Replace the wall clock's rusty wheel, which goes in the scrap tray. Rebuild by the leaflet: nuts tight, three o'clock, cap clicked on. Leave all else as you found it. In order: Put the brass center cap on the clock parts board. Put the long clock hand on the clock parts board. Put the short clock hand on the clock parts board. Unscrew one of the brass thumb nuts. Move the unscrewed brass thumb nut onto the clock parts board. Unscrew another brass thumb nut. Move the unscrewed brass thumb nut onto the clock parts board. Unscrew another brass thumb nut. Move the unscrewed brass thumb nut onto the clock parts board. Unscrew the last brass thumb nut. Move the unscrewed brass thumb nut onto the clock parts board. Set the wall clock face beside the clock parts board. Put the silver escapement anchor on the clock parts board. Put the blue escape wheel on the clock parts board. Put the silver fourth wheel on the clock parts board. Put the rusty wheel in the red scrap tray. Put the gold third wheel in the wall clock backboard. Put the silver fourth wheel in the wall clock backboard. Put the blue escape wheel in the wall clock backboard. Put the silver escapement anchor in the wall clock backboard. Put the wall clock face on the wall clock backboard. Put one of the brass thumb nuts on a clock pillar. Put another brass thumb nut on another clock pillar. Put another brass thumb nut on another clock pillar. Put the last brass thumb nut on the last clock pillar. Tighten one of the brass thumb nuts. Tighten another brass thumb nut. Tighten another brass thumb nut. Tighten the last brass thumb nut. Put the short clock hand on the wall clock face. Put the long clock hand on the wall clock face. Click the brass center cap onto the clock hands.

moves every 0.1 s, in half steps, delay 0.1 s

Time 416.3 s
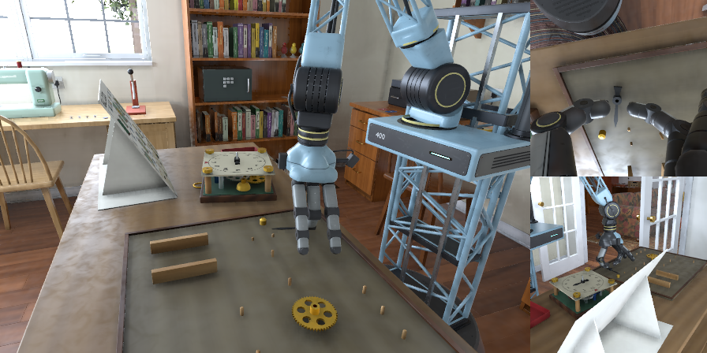C522 R522589411496600500512501401023t500476658i530624657m500523660r470624657e546428472

R476402531502476498500e601436554
R465414544502466498500e599444550
R461434556500458498500e579456553
R454454564502454496500
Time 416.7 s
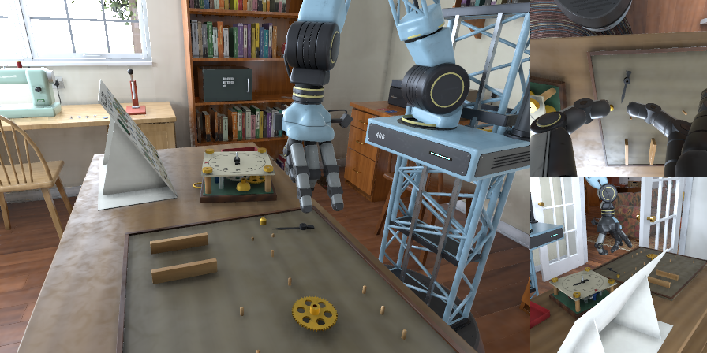C522 R518569417496600500527501404023t500476658i530625657m500523660r470624657e560419482

R448470573502448496500
R444482577502442498500
R441494585502438498500
R437500589502434498500
